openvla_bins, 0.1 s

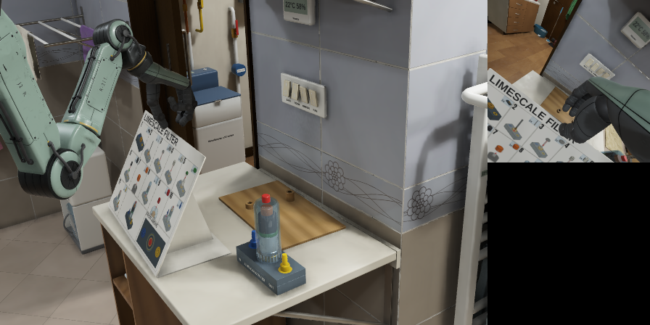R -179 -107 1454, 7 92 40, 86 -26 45, 26, tips 19 34 149, 30 79 150, 8 79 150, -13 48 79. Base. Camera 753, -7 -92 -39

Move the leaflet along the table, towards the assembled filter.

129 121 126 128 128 128 59 128 128 128 128 128 128 128 128 128 128 128 128 128 128 128
